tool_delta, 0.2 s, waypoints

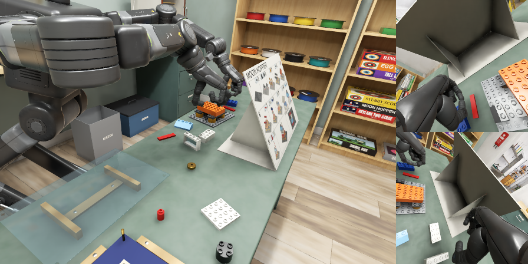R 59 277 658, 1 100 -1, 99 0 17, 24, tips 17 19 106, 16 74 108, 6 43 74, -10 40 66, -22 39 59. L 175 351 981, 0 100 0, -89 0 45, 0, tips 17 -40 106, 19 -51 107, 6 -44 73, -10 -40 64, -22 -39 58. Base. Camera 1173, 4 49 87, 100 -8 0

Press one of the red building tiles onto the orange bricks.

R500500500500500500499t500500500i500500500m500500499r500500500l501500499 L500500516500500500500t500498499i500502499m500500497r500500497l501500497
